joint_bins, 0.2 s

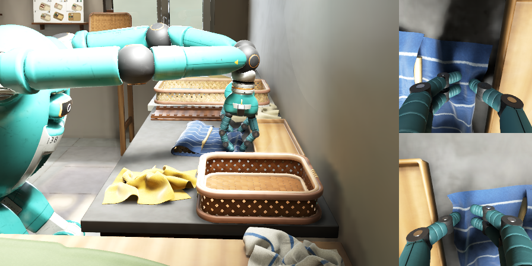R joints 122 33 -83 43 100 -92 -143, 661 -89 18, -7 0 -100, -100 1 7, 14, tips 0 -16 145, 12 15 146, -12 16 147. L joints 129 32 -104 40 -60 85 31, 663 91 18, -8 0 -100, 100 -1 -8, 11, tips 0 14 145, 12 -14 147, -12 -14 146. Torso joints 333. Base. Camera 609 -1269 391, -4 96 -27, 100 4 0

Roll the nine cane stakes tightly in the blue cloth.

128 131 128 134 128 128 131 15 128 131 128 128 125 128 128 125 128 129 131 128 135 128 126 131 0 128 118 124 128 134 126 128 134 125 128 128 128 128
